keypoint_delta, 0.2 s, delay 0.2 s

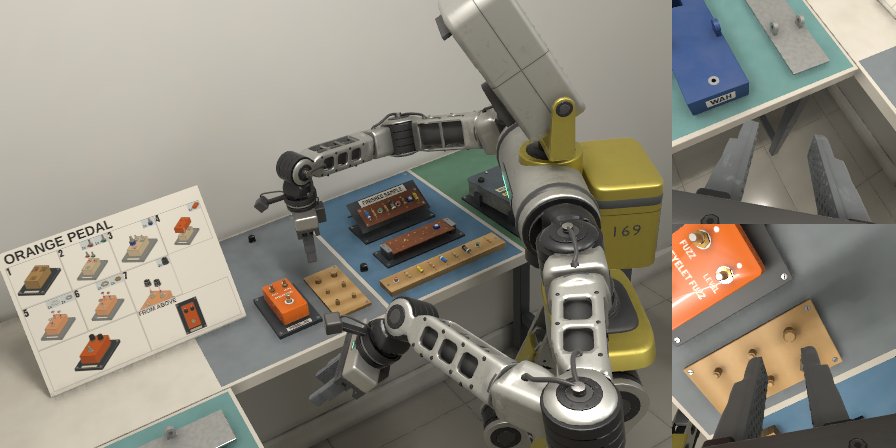R -177 886 1304, 0 100 0, -18 0 98, 27. L -135 820 830, -72 68 14, 20 0 98, 39. Base. Camera 982, -7 53 84, 99 14 0

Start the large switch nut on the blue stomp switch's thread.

R524504516528499515474499484 L500500500 B500500500
